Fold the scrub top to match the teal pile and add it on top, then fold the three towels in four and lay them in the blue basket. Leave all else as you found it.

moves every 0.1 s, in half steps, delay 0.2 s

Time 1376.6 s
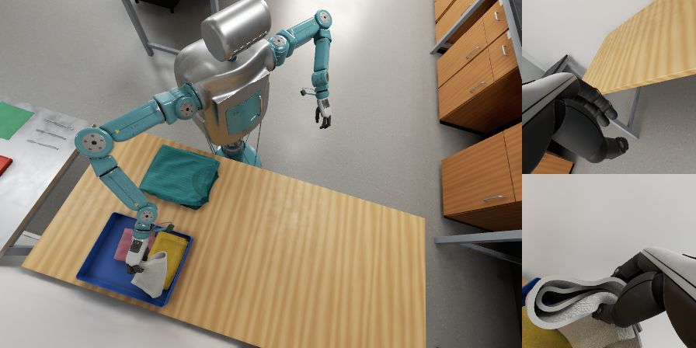C568 R400725237487588454476452416009t515533625i522558626m504557626e379653329 L593725409507598484458518589028t515475624i521431625m504431625e581663510

R503514520503500500500
R505516521
R505516521503500500500
R502516521504500498500
R502516521504500498500
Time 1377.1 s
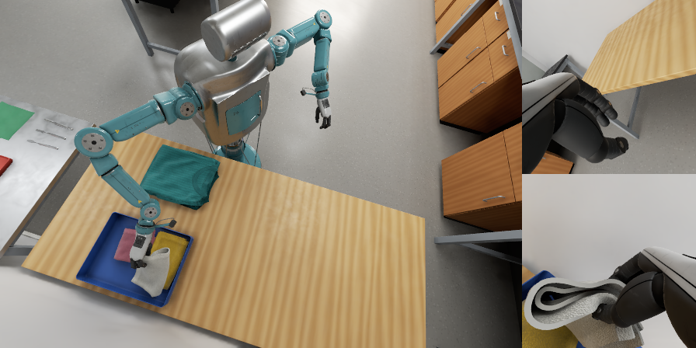C568 R401729242487588455476453415009t515533625i522558626m504557626e379653329 L593725409507598484458518589028t515475624i521431625m504431625e581663510

R505518521503500500500
R504520518503500500500
R504520518506500499500
R503518520506500499500
R501520518506500499500
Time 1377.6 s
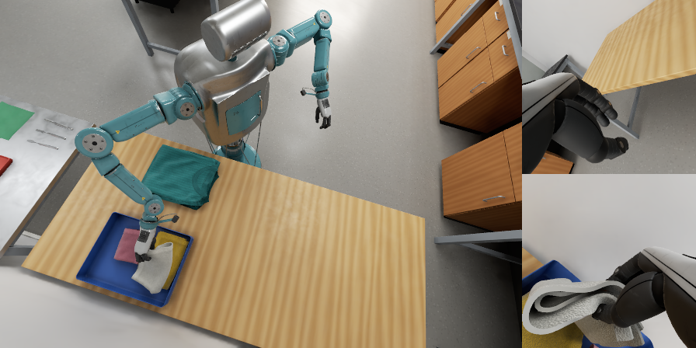C568 R402734247488590458475456414009t515533625i522558626m504557626e379653329 L593725409507598484458518589028t515475624i521431625m504431625e581663510

R502520517506500499500
R502522517507500498500
R502522517507500498500
R502522514507500498500
R502522514506500499500
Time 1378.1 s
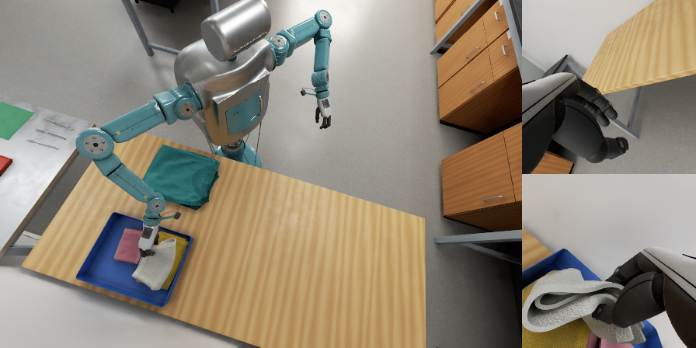C568 R403740252489592463475461411009t515533625i522558626m504557626e379653329 L593725409507598484458518589028t515475624i521431625m504431625e581663510

R502522514506500499500
R502522514507500498500
R500524513507500498500
R500524513507500498500
R502524511510500497500
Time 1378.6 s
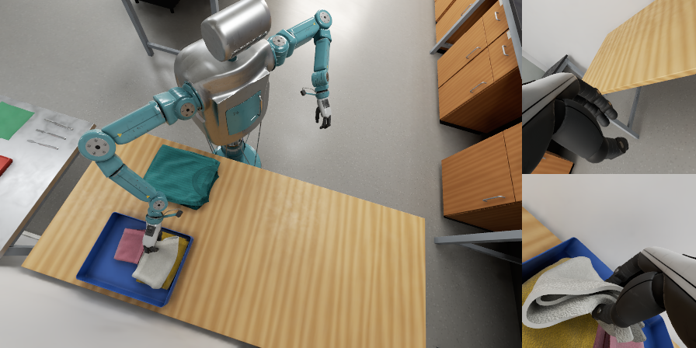C568 R403746256491594468474467409009t515533625i522557626m504557626e379655329 L593725409507598484458518589028t515475624i521431625m504431625e581663510

R502524511510500497500
R501518508
R501514506503500500500
R500508503503500500500
hold
